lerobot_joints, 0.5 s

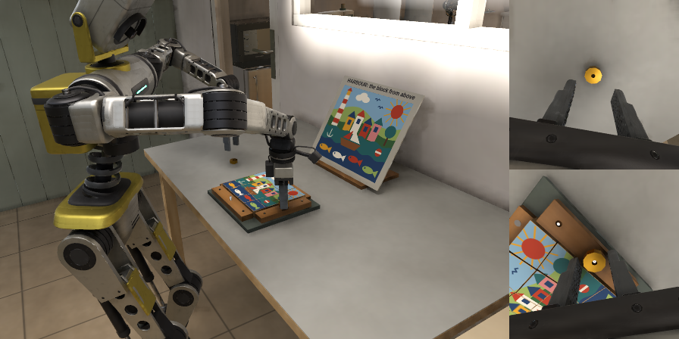R joints 93 6 -115 80 -82 66 68, 450 8 49, 0 0 -100, 5 -100 0, 35. L joints 69 95 -90 132 77 -74 15, 269 365 73, 0 0 -100, -40 -92 0, 46. Torso joints 432. Base. Camera 468 -977 601, -8 90 -42, 100 7 -5
{"right_j1.pos": 93.1, "right_j2.pos": 6.2, "right_j3.pos": -115.4, "right_j4.pos": 79.9, "right_j5.pos": -81.8, "right_j6.pos": 66.0, "right_j7.pos": 68.3, "right_grip.pos": 32, "left_j1.pos": 69.1, "left_j2.pos": 95.4, "left_j3.pos": -89.9, "left_j4.pos": 132.1, "left_j5.pos": 77.2, "left_j6.pos": -73.5, "left_j7.pos": 14.8, "left_grip.pos": 42, "t1.pos": 431.5, "forward.pos": 0.0, "left.pos": 0.0, "turn_left.pos": 0.0}

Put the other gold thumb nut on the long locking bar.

{"right_j1.pos": 91.9, "right_j2.pos": 6.8, "right_j3.pos": -113.4, "right_j4.pos": 80.1, "right_j5.pos": -83.9, "right_j6.pos": 67.8, "right_j7.pos": 3.9, "right_grip.pos": 32, "left_j1.pos": 69.2, "left_j2.pos": 95.5, "left_j3.pos": -89.7, "left_j4.pos": 132.2, "left_j5.pos": 77.5, "left_j6.pos": -73.8, "left_j7.pos": 14.7, "left_grip.pos": 42, "t1.pos": 430.0, "forward.pos": -0.2, "left.pos": 0.1, "turn_left.pos": 0.0}
